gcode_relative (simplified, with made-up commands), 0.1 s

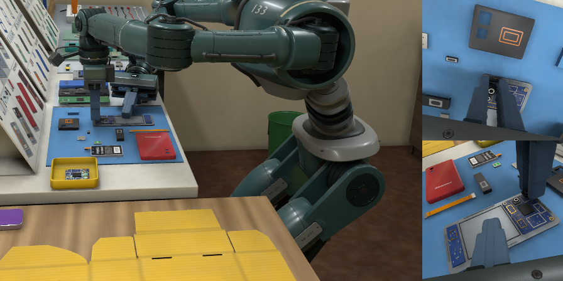R 409 -5 18, 26 86 -43, 96 -29 1, 0. L 483 29 27, -1 0 -100, 0 -100 0, 11. Base. Camera 507 1454 487, -19 -92 -34, -98 19 5

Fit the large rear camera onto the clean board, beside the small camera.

T2 G91 G1 X-1.6 Y0.1 Z-2.3 A2.1 B1.9 C0.0 S9.3
